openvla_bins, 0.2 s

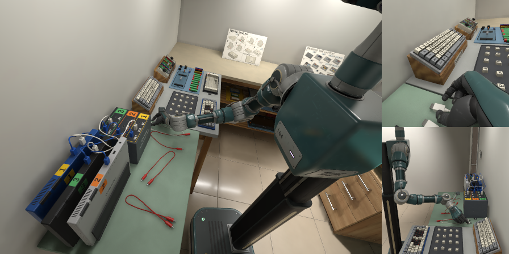R -216 -30 999, -80 39 46, 4 -73 68, 10, tips 15 29 124, 15 65 126, 6 44 74, -10 40 66, -21 40 59. Base. Camera 716, 16 -72 -68

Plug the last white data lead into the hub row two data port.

125 132 132 130 128 127 27 128 128 128 128 128 128 128 128 128 128 128 128 128 128 128 128 128 128
